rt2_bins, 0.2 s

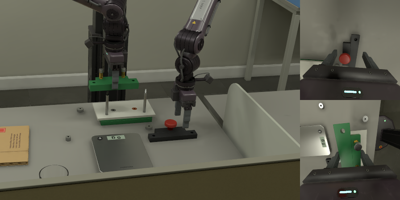R 399 -78 159, 0 0 -100, -100 0 0, 62. L 536 142 69, 0 0 -100, 100 0 0, 80. Base. Camera 1963 -413 917, -85 26 -46, 26 96 7

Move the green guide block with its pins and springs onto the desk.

0 128 81 127 128 128 128 135 117 123 170 125 128 101 117 128 128 128
